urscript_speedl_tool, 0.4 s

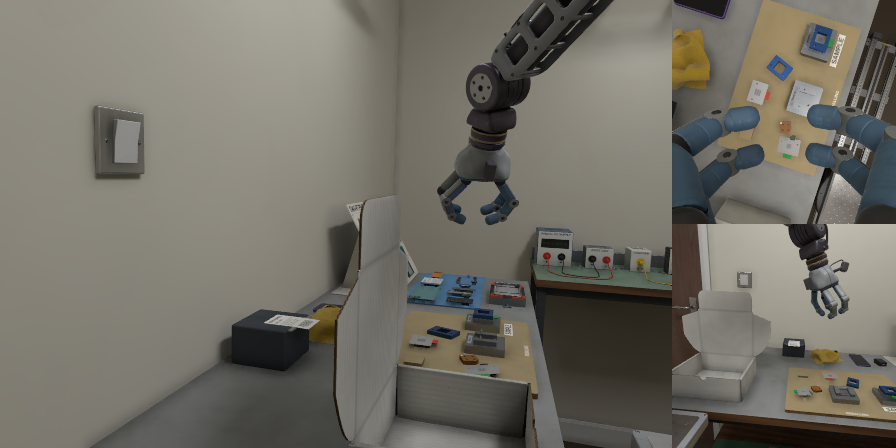R 257 84 948, -1 91 42, 100 0 2, 36, tips 18 -26 130, 18 26 131, -18 26 131, -18 -25 130. Camera 360, 0 10 99, 100 -2 0

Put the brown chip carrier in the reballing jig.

speedl(in_tool([-0.028, -0.005, 0.063, 0.00, 0.00, 0.00]), a=5)
rq_move(182)
set_thumb([0.000, 0.000, 0.000])
set_index([0.000, 0.000, 0.000])
set_middle([0.000, 0.000, 0.000])
set_ring([0.000, 0.000, 0.000])
